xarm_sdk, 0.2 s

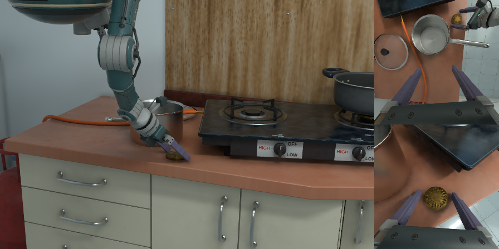R 151 -271 16, 61 -35 -71, -50 -87 0, 80. L 245 -24 263, 7 -19 -98, -99 -13 -4, 80. Camera -1173 -768 545, 90 32 -30, 34 -94 2
right.set_servo_cartesian([151.0, -271.0, 16.4, 179.8, -44.9, -29.8])
right.set_gripper_position(850)
left.set_servo_cartesian([245.1, -23.6, 263.2, -177.5, -11.2, -83.2])
left.set_gripper_position(850)

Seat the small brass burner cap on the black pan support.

right.set_servo_cartesian([151.0, -271.0, 16.3, 179.8, -44.8, -29.8])
right.set_gripper_position(425)
left.set_servo_cartesian([245.1, -23.6, 263.1, -177.5, -11.2, -83.2])
